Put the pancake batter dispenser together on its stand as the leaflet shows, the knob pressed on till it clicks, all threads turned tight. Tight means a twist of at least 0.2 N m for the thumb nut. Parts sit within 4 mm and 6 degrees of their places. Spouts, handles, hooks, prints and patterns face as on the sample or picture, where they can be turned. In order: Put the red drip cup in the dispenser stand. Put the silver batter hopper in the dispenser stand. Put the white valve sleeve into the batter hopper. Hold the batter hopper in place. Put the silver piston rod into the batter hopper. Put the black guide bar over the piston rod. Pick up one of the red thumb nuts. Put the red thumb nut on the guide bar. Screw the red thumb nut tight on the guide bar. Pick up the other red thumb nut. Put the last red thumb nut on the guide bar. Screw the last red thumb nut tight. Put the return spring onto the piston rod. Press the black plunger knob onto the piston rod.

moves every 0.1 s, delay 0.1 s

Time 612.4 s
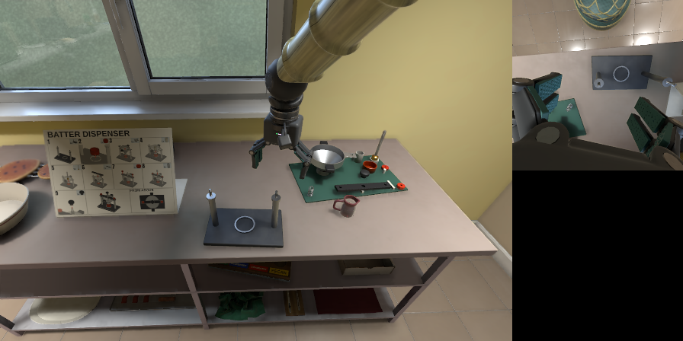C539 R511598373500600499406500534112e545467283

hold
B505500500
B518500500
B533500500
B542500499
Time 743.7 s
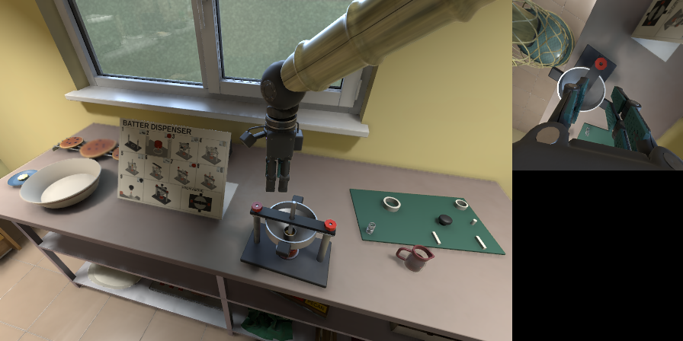C539 R513595362499600500499500600037e582473284

R552504506500491500500e541510493
R552510506500491499500e538513495
R551514506500491499500e536515496
R550518506500492499500e535516497
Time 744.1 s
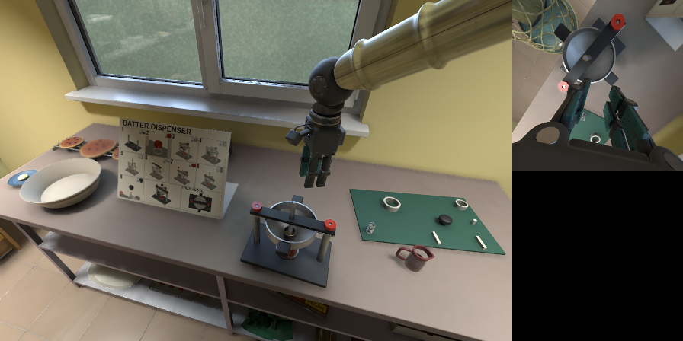C539 R536598364499600499485500599033e600479281

R549520505500492500500e533517497
R548523505500492500500e531518498
R546525505500493499500e528519499
R544528505500493499500e527520501
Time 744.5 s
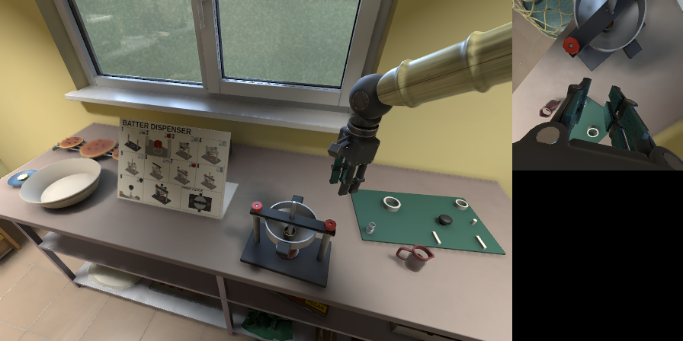C539 R558607367499600499473500596033e614487280

R543530505501493499500e525521501
R540533504501493499500e523522503
R537536504500494500500e521524505
R533539504500495500500e517524508
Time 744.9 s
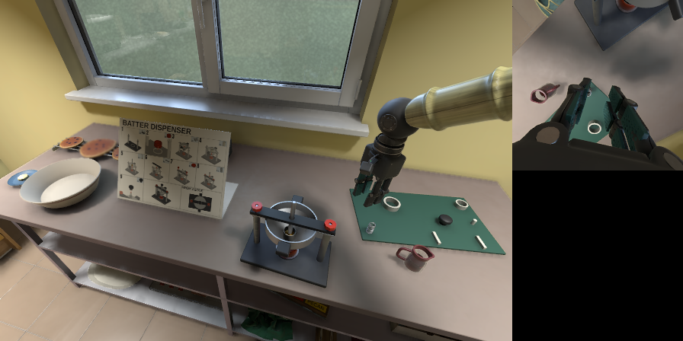C539 R577622368499600499462500593033e625498281

R527543503500496499500e513524511
R518540502500497499500e508521513
R508530501e504515511
R501518500
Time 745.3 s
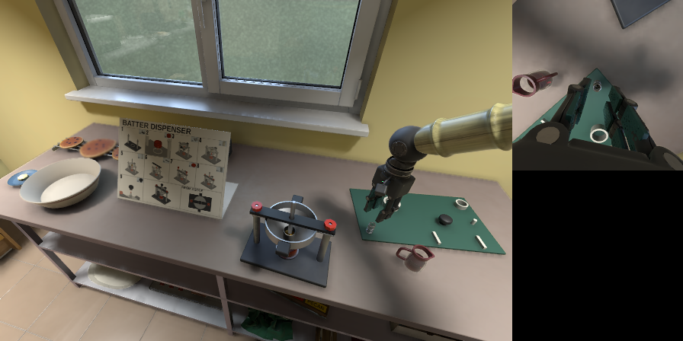C539 R587639369499600499457501590033e630507286

R499509499
hold
R500500500
hold
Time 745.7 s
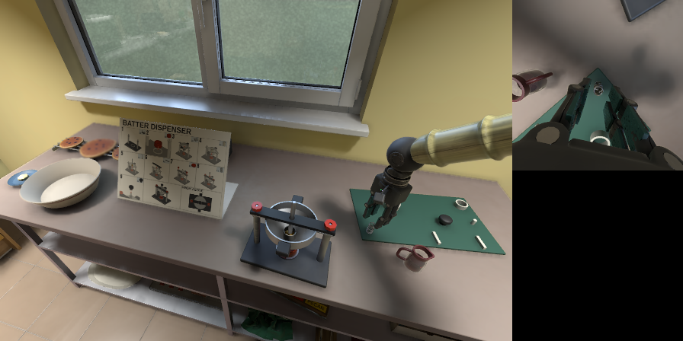C539 R588643369500600499457501591033e629508287

hold
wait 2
R500508501
R500515502
R500516501
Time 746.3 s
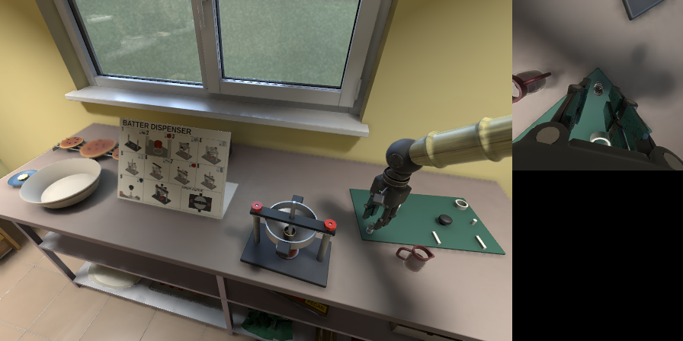C539 R588646370500600499457501591033e629509289

R499513500501500500500
R499513500
R500513500e502509506
R500510500e503508504
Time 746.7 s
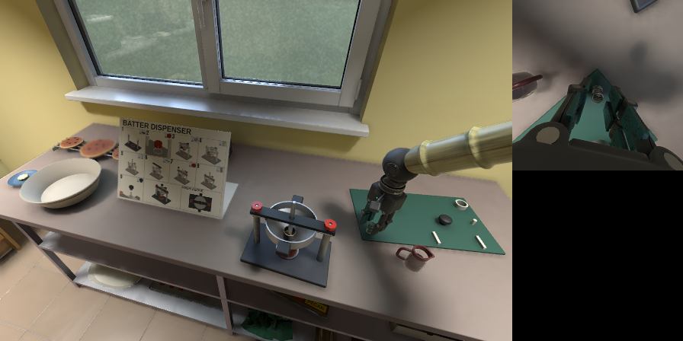C539 R588652370500600500457500591033e629512292

R500506500e501504502
Re499501501
hold
hold
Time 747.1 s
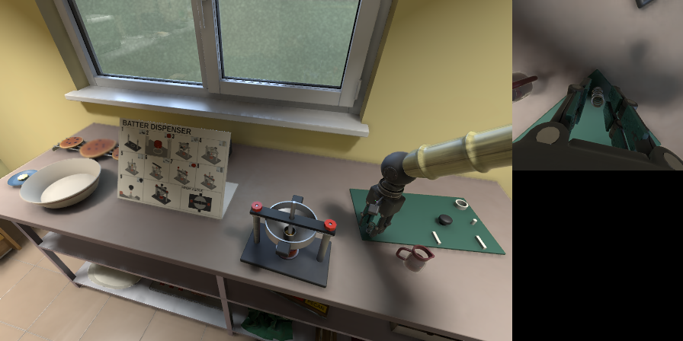C539 R588654370500600500457500591033e629513293

R500500500500500500480
hold
hold
hold
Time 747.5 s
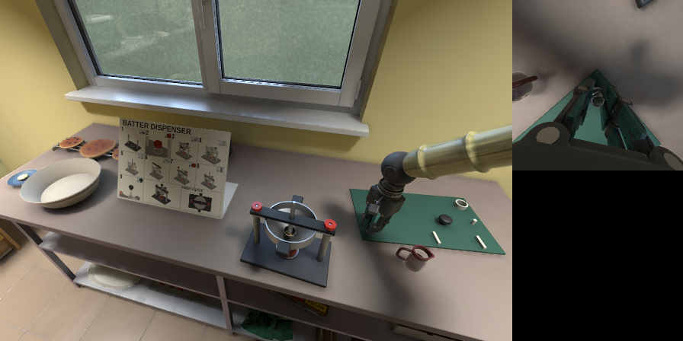C539 R588654370500600500457500590016e629513293

R500499499
R499489499
R496478499500500500497
R487466497e497482487
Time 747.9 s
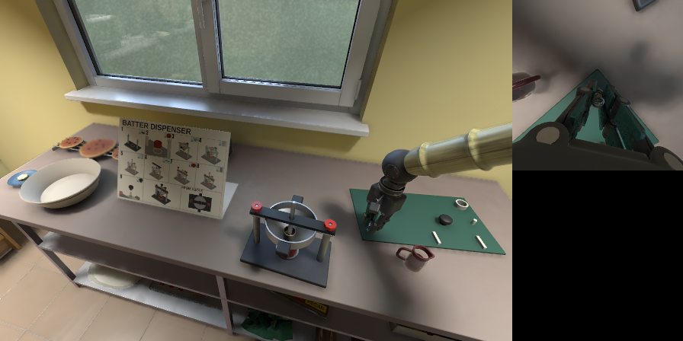C539 R587649370500600500458500591016e628510291

R478459495500499500500e494477486
R472457492e489474487
R469457492e487474488
R467459492e486476489
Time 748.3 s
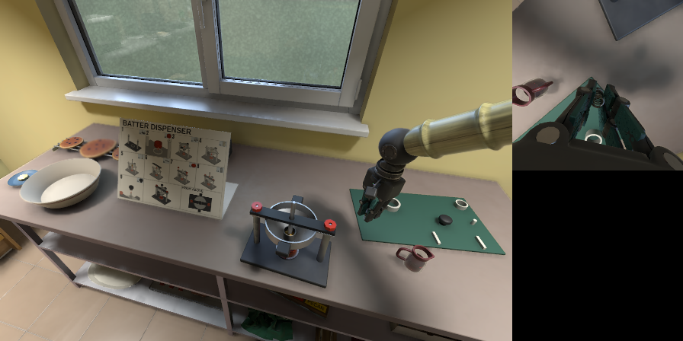C539 R576631367500600500457500590016e624499285

R467460492500499500500e485478489
R466461491e485479489
R465461491499499500500e485480490
R464462491e484481491
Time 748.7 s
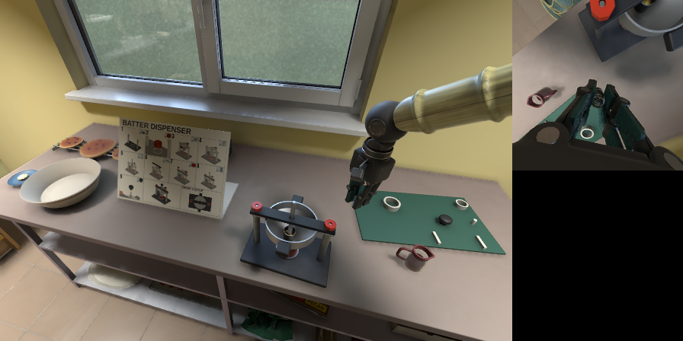C539 R561613363500600500456500590016e617489280

R463463490e483481491
R463464490e483482492
R463464491500499501500e483483492
R463465491e482484493
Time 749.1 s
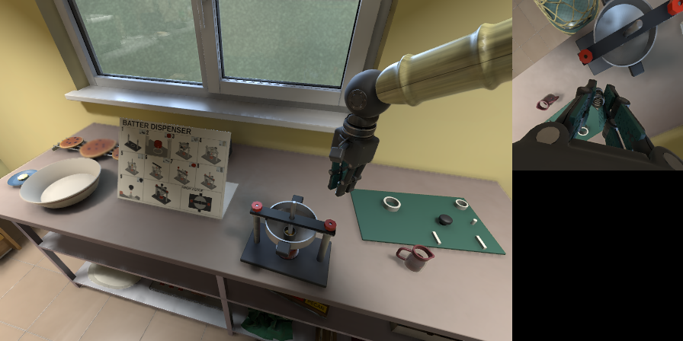C539 R544597359500600500455500589016e609480276

R462466490500499500500e481484493
R460468489e479485495
R459471490e479487496
R465480491499499501500
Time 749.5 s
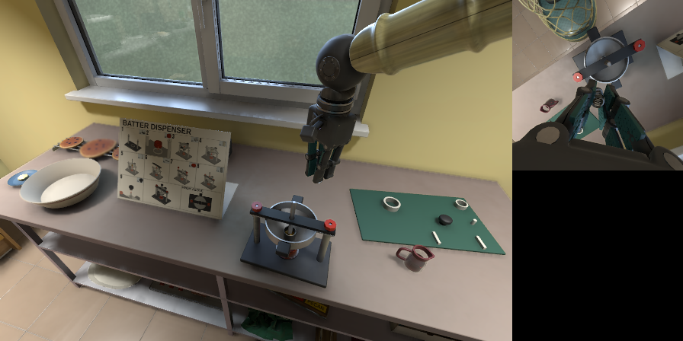C539 R527583355501600500454500589016e599473273

R472491493
R484504496
R493512499500500500500
R499511500
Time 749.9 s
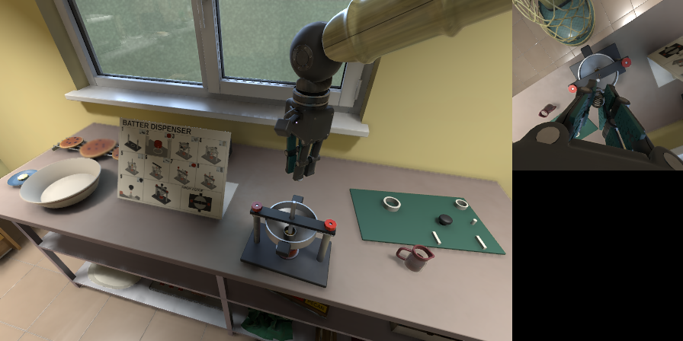C539 R519583353500600500454500589016e594472275

R500505500
hold
R500500500
hold
hold
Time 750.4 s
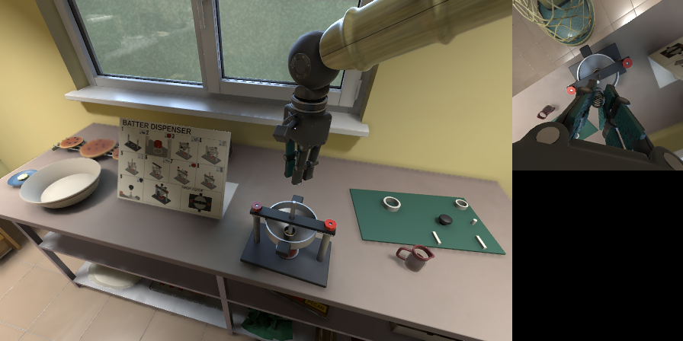C539 R519584353500600500454500589016e594472275

hold
R499509500500499500500e502504505
R499518500e500506510
R500523500e498505511
R500522500e497505510
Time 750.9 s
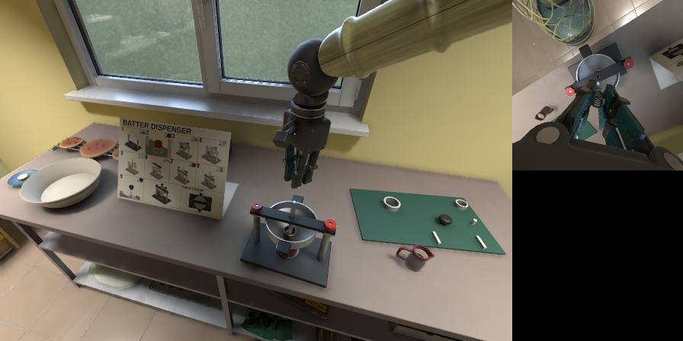C539 R519589353500600500453500588016e593474278

R499521499e496505510
R499520499e496505509
R500517500
R500513501
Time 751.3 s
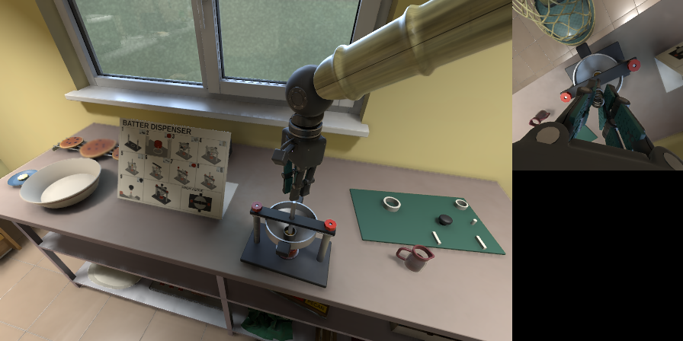C539 R519599352500600499453501588016e592476283

R500513500
R500514499
R500514500
R500515500e499505509
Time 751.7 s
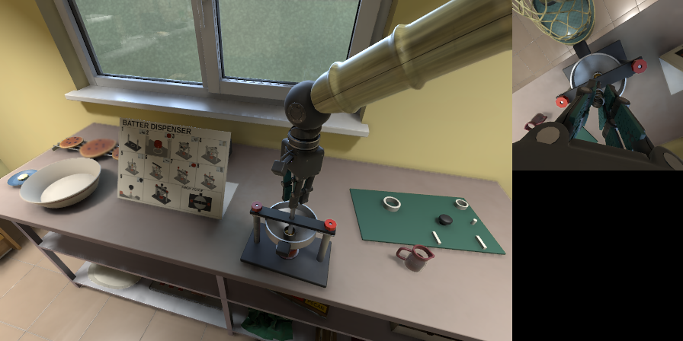C539 R519605352500600500453500588016e590477285

R500515500
R500515500
R499515500
R499514500
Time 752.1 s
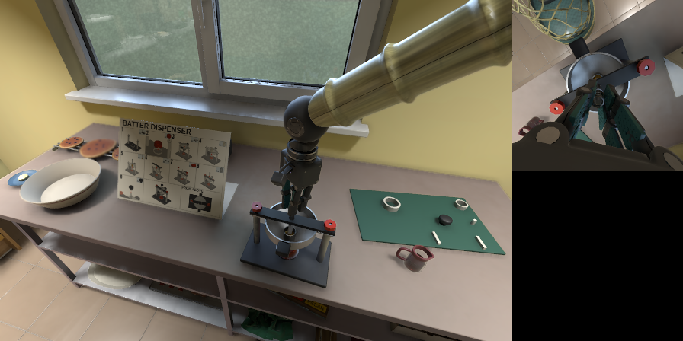C539 R519612352500600499453501588016e588480289

R500509500
R500505500
hold
hold
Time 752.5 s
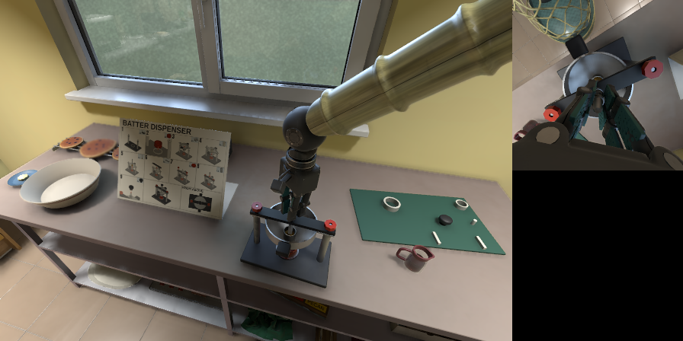C539 R519615353500600500453500588016e587480291

R500500500
hold
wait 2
R499500500500500500517
hold
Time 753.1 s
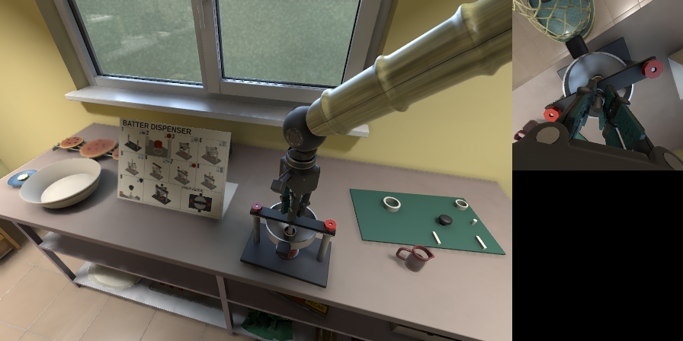C539 R519615352500600500453500588016e587480291

R500500500
hold
R500496500
R500486500
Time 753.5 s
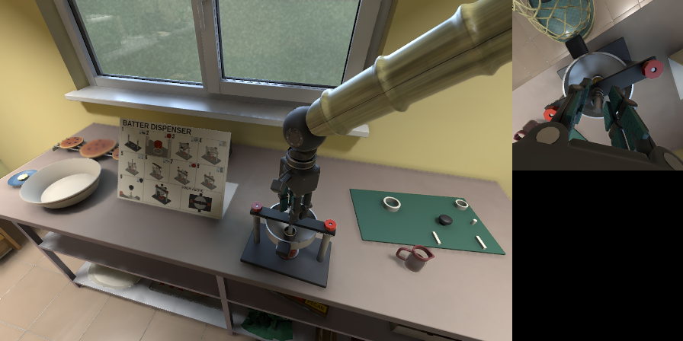C539 R519615352500600500453500588033e587480290

R503475500
R510466501e518493481
R520464504500499500500e526496479
R535472507e532500479
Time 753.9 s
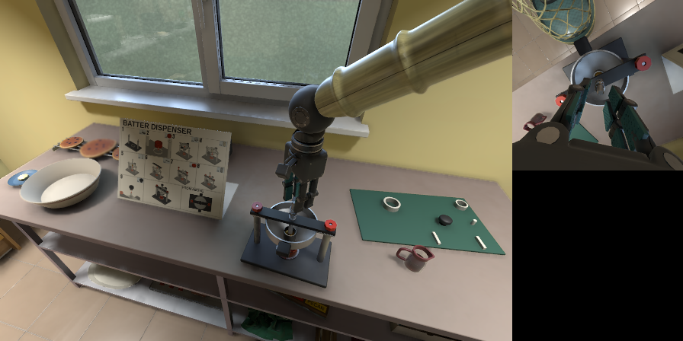C539 R524601353500600500452500588033e595477282

R546482509500498500518e536505480
R551492511e536510484
R552499511500498500500e534512487
R553505511499498500500e532513489
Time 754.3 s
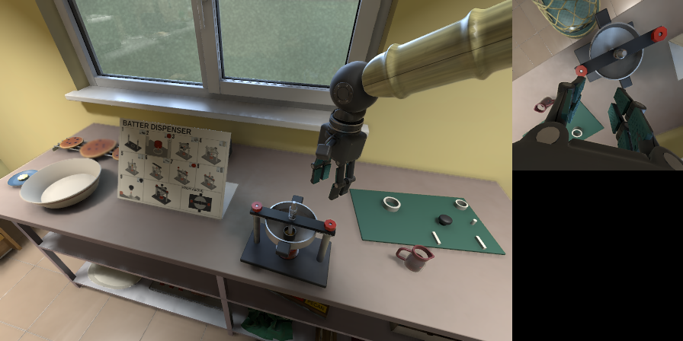C539 R545596358499600500450500586051e611481274

R552508511e529515491
R552510511500499499500e528516491
R552512510500498499500e527516492
R551514510e525516493
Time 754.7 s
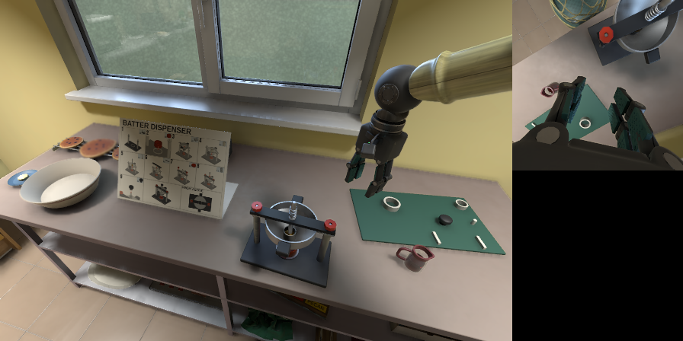C539 R569601362499600499448500585051e624488270

R551515510501499499500e523517494
R550516511501498499500e523518495
R550517510e521519496
R550519510500499499500e520520497
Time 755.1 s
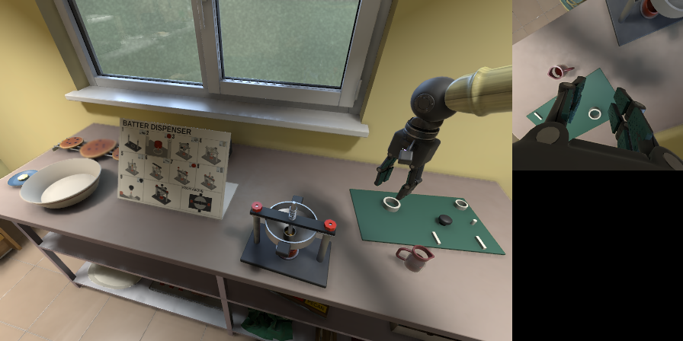C539 R591608367499600500446500584051e634496267

R549520510e519520498
R548519510500499500500e517520499
R548521510500498499500e516521500
R548522511e515521501
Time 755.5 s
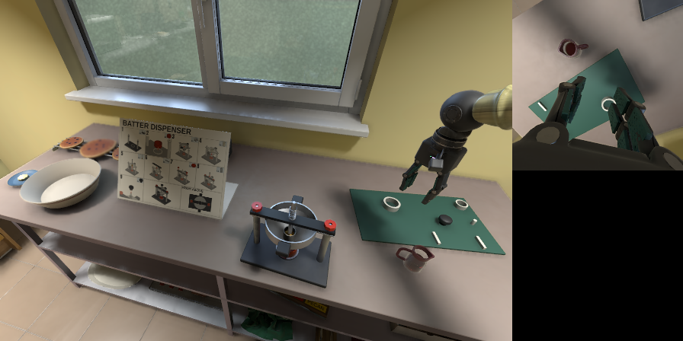C539 R613617371499600499444500583051e643506267

R548523510501499499500e515522502
R547524510501498500500
R546524509
R545526509500499499500e511524506
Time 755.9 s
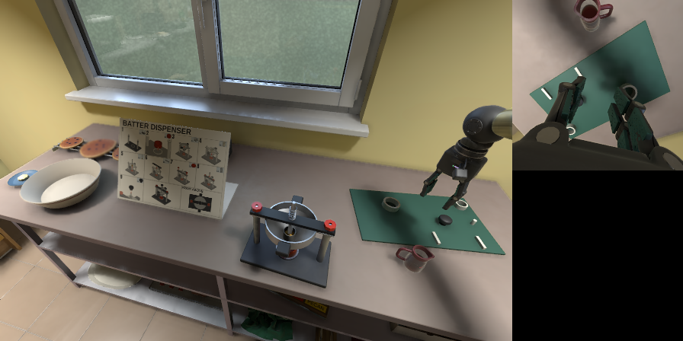C539 R634627375499600499442500582051e649516268

R543529510500499499500e510526508
R539532509e509527509
R530531507501499499500
R516525504
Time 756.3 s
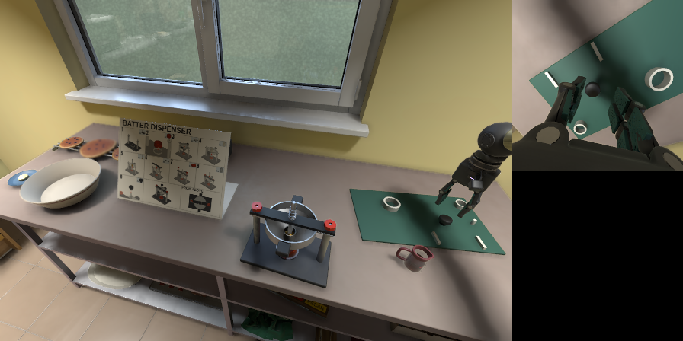C539 R651641378499600499441500581051e653528271

R504517501
R498508500
R498502500
hold
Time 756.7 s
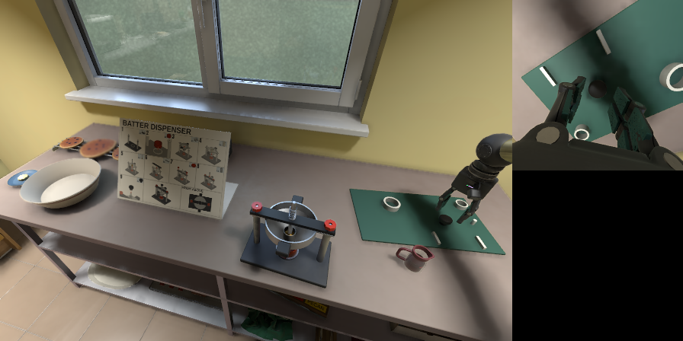C539 R653646378500600500441500581051e653530273

R499500500
hold
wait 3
R500507500
R500515500
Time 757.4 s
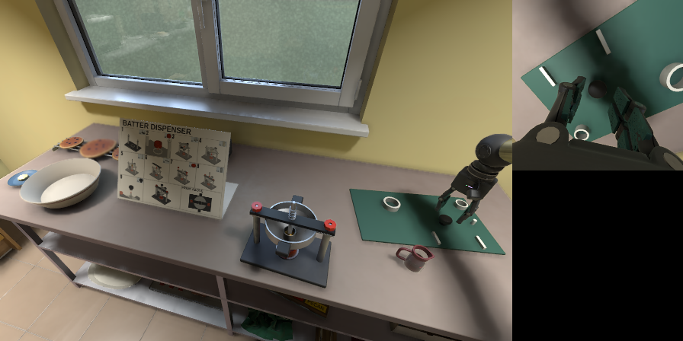C539 R653646379500600500441500581051e653530274

R500516500
R500512500e503509502
R499510500
R499511499
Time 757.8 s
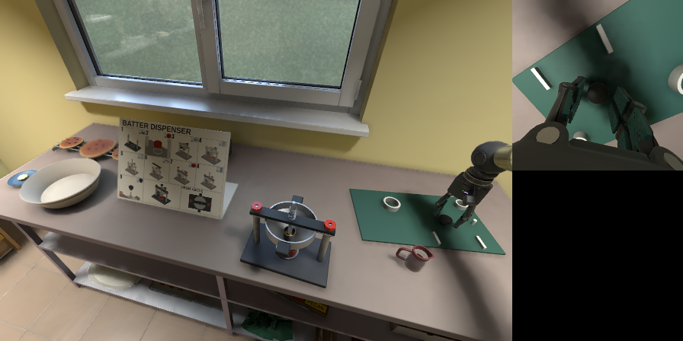C539 R653653378500600500441500581051e654534275

R499509500
R500504500
R500500500
R500500500500500500460
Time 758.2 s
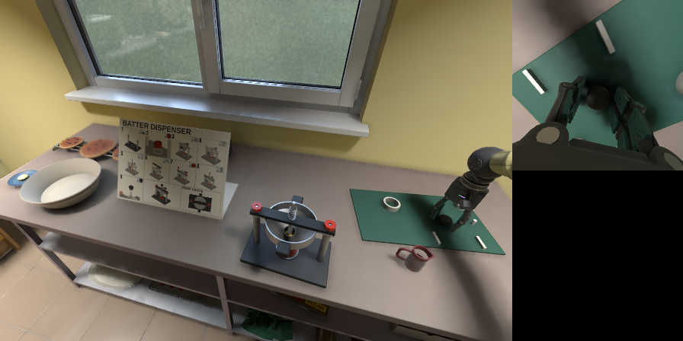C539 R653656378500600500441500581051e654535276

R499500500500500500460
R499499500500500500460
R500499500500500500465
R499498500
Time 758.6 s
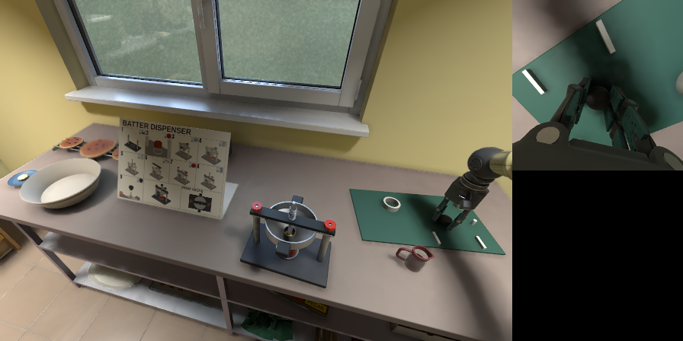C539 R653656378500600500441500581034e654535276

R497489500
R494478499
R481469496e497481491
R468465493e495476490
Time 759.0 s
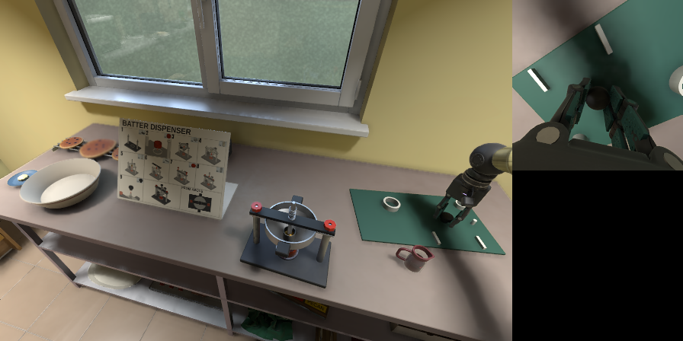C539 R651650378500600500441500581034e653530273

R460464492e492473491
R456466492e490473493
R455468491499499500500e488474495
R455470491e487475496
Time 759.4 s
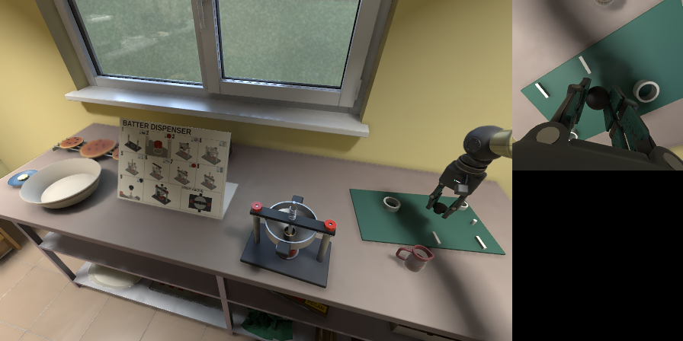C539 R634635375500600500441500581034e649517270

R453471491e487476497
R452471491e486476497
R452472491500499501500e485477498
R452472491e484478498
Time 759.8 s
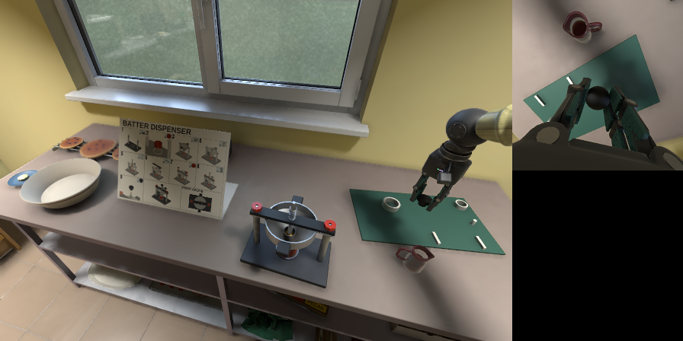C539 R613622371501600500440500580034e642506268

R453473491e483479499
R453474491499499500500e483480501
R452474491e482480502
R451475491e480480502
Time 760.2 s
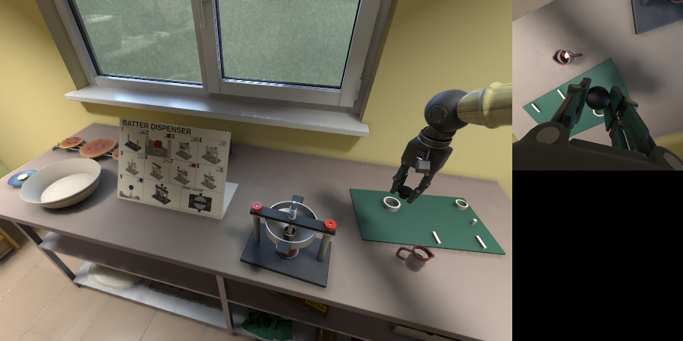C539 R592610367501600500439501579034e634497269

R451475491500499501500e479481501
R451475491e479481501
R451476490e478481503
R451477491e477482503
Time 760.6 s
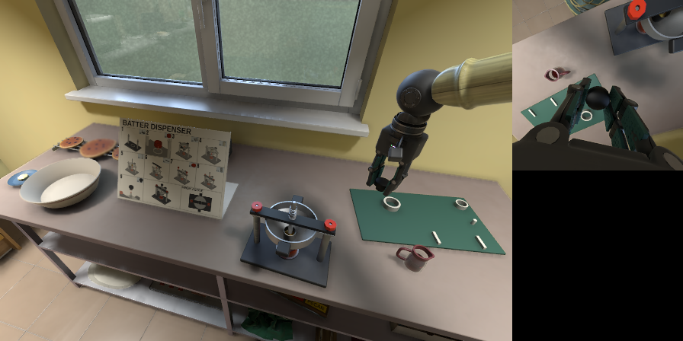C539 R571599363500600500438500579034e624488269

R450477491e476483504
R450478491500499500500e476484504
R450478490e474485504
R450480490500499501500e473485504
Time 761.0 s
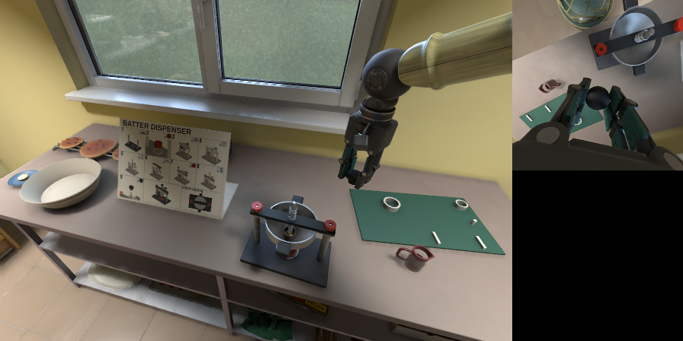C539 R549589359501600500438501578034e612480271

R449482490e472486506
R450484490e471487507
R455491491e473491508
R462498493499499501500e477495509
